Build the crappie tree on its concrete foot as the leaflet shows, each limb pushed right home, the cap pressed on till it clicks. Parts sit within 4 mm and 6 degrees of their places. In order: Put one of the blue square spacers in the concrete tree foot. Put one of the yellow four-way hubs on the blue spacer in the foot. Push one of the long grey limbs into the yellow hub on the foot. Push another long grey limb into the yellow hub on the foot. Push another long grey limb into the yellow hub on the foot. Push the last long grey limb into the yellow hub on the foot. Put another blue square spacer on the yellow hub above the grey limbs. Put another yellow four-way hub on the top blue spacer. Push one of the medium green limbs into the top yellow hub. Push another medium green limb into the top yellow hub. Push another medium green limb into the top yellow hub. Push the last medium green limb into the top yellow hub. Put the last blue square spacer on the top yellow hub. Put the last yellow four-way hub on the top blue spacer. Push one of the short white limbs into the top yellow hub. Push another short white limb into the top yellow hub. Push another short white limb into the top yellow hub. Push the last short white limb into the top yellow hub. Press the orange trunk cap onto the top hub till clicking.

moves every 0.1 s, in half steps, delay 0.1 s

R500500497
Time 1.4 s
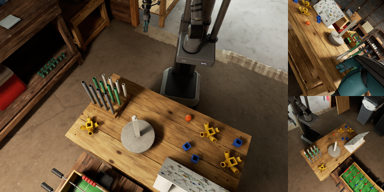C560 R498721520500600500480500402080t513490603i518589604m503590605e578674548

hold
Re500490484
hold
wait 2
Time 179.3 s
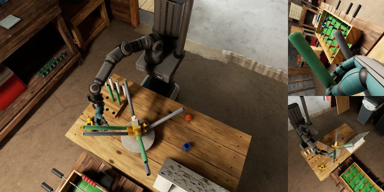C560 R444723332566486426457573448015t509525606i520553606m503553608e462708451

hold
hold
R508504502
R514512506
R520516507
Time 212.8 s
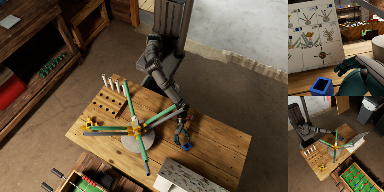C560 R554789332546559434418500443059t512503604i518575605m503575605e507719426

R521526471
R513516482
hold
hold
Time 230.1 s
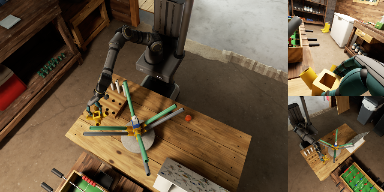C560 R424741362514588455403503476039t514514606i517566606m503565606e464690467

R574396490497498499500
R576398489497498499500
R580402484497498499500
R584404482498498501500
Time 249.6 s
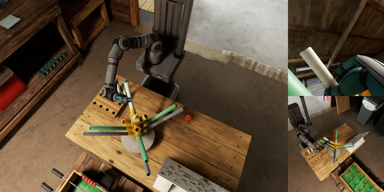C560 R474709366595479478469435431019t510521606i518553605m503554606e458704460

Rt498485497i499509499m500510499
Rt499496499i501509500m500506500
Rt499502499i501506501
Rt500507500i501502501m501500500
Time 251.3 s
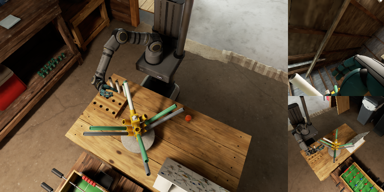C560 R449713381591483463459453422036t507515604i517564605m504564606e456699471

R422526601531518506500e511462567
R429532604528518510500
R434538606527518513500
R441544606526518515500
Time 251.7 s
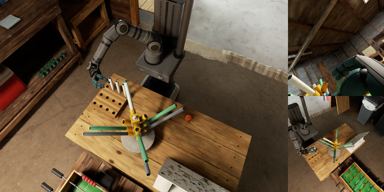C560 R437718397587492452452465420036t507515604i517564605m504564606e458692483

R448550605526516515500
R456558603525516516500
R461566600525516516500
R470576596526516515500
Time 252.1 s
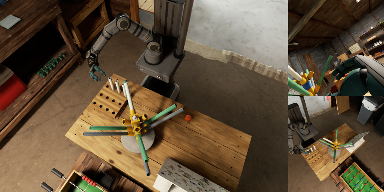C560 R427729418580511441445474421036t507515604i517564605m504564606e460688491

R475584588527516513500
R485594578528514510500
R493604567529514507500e492510523
R503612553530516505500e490512519
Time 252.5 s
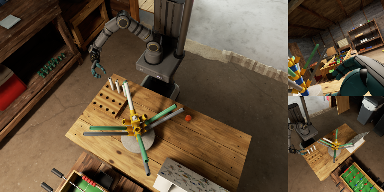C560 R422745434573527437439483423036t507515604i517564605m504564606e461688495

R511616537530516502500e488516511
R518608517529514498500
R523592501523510497500
R530566484514506497500
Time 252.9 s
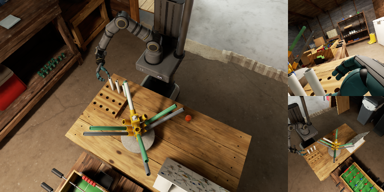C560 R424766440567538436432496427036t507515604i517564605m504564606e459690498

R535542472
R536526465
R532520467
R522512477
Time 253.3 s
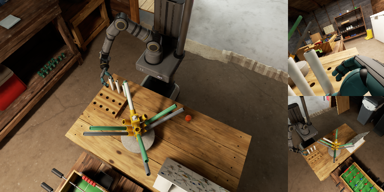C560 R430773436566540436430500428036t507515604i517564605m504564606e457692496

hold
hold
hold
R501502497
R500502496499500498500
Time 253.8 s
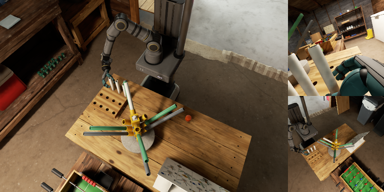C560 R432775433566540436430500428036t507515604i517564605m504564606e457692495

R500502496
hold
hold
Rt501507500i500494500m500494500
Rt501514501i501493501m499491501
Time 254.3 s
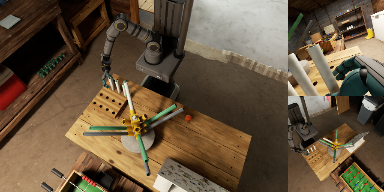C560 R432775433566539436430500428036t507515604i517564605m504564606e457693495

Rt501514501i501490500m499491501
Rt502513500i500489499m500490500
Rt502510499i500488498m501489498
Rt504517496i499487496m501488496
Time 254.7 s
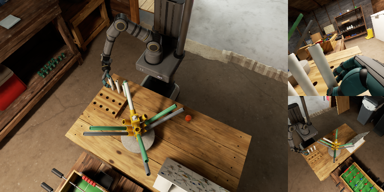C560 R432775433566539436430500428018t508526605i518556606m503556607e457693495

Rt505522494i499485495m500489496
Rt505525493i499485494
Ri499485494
Rt505525493
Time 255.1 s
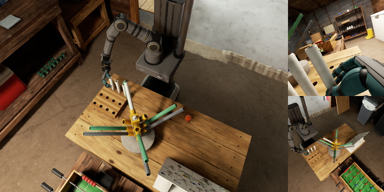C560 R432775433566539436430500428015t509524606i519552605m503552607e457693495

hold
hold
R502482499
R502464499
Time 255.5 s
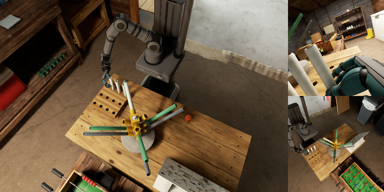C560 R432775433566539436430500428015t509524606i519552605m503552607e457693495

R502448499
R499442498
R499446498
R499454498
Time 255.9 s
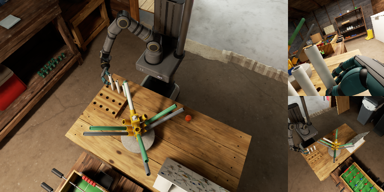C560 R432766433566539436430500428015t509524606i519551605m503552607e461687494

R500472500
hold
hold
hold
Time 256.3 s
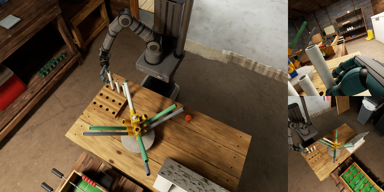C560 R432762433566539436430500428015t509524606i520551605m503552607e464684494

R500478484494500506500e509492504
R501454468489502513500e520482503
R503426451482502521500
R505412441477502526500
R508402434476502527500
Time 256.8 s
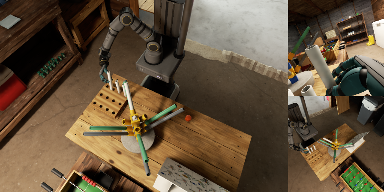C560 R432757429564539434430494429015t509524606i520551605m503552607e467681494

R511398433473504526500
R517398430473506526500
R519398431472506524500
R524400430474506523500
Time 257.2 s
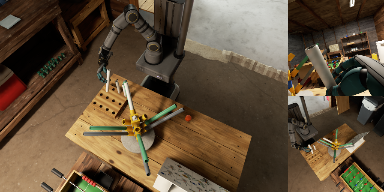C560 R434737416555539426432469433015t508524606i520551605m503552607e476675491

R528400430474508523500
R533402430474510523500
R536404431473512521500
R542408430474512519500
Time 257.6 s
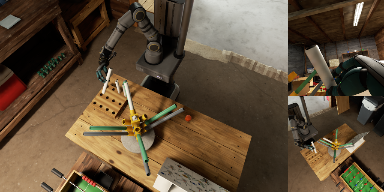C560 R438718403546534418436449443015t508524606i520551605m503552607e485670488

R546408430475512518500
R553412430475512516500
R558416430476514515500
R565422431478516514500
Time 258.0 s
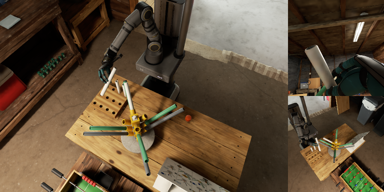C560 R446702390536526410439434457015t508524606i520551605m503552607e494667485

R572428432480518513500
R581434431481518510500
R588442432482518509500
R596454433485518506500
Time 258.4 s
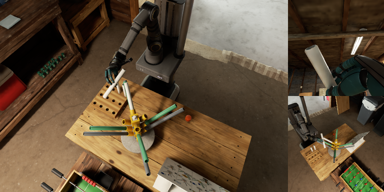C560 R456689379526518405441425470015t508524606i520551605m503552607e503666483

R602466436488520504500
R607482441494520501500
R611496445498520501500
R612512451504518498500
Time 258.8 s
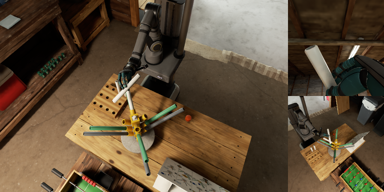C560 R476681365512510401442420485015t508524606i520551605m503552607e506666482

R611526457508518498500e466508466
R607542463514516497500e460514456
R604554469518514495500e459520445
R598562475522512495500
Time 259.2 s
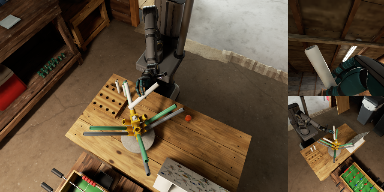C560 R494684357503512401440421488015t508524606i520551605m503552607e501667476

R587566480522510495500
R568560486520508496500
R550548491516506496500
R527528495
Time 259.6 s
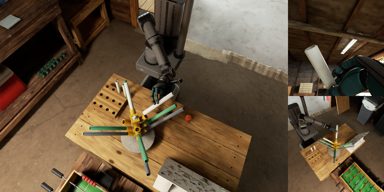C560 R512697353496526404436426483015t508524606i520551605m503552607e497672466

hold
hold
hold
hold
hold
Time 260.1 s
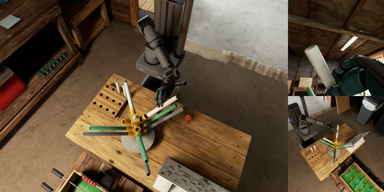C560 R516701352494530405434427481015t508524606i520551605m503552607e496673462

R496498502
hold
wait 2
R490502498501500497500
R486508499502500495500
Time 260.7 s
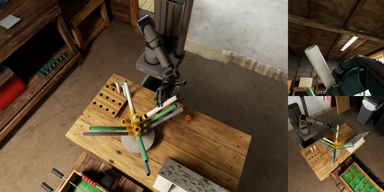C560 R515700352495530405434427481015t508524606i520551605m503552607e497673463

R483510498
R486508499
R487506498
R489506497
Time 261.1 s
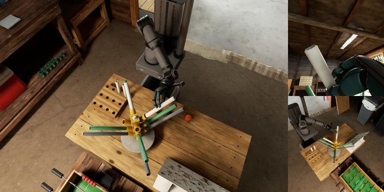C560 R513702352495531405433429480015t508524606i520551605m503552607e496673463

R489508497
R487508498
hold
hold
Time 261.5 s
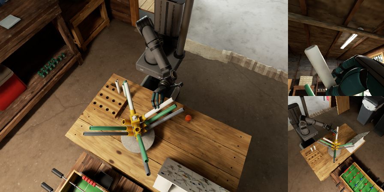C560 R511704351495531405433429480015t508524606i520551605m503552607e495674462

hold
hold
R492506498
R484512495
R477518494
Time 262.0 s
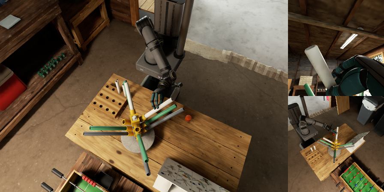C560 R511704351495531405433429480015t508524606i520551605m503552607e495674462

R477518494
R479516495
R479514495
R482512496
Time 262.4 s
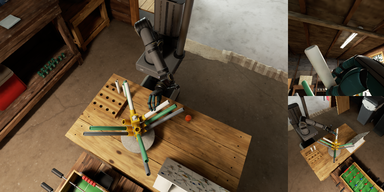C560 R507707350495531405433429480015t508524606i520551605m503552607e493675461

R487508498
R492506498
hold
R495502498
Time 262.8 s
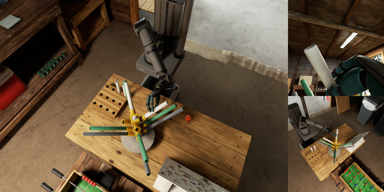C560 R505709349495531405433429480015t509524607i520551605m503552607e492676460

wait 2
Rt498486499i500508500m500510500
Rt499486499m500509499
Rt500486499i499508500m500508499
Rt499484497i500509499m500508500
Rt499495498i500507500m500505500
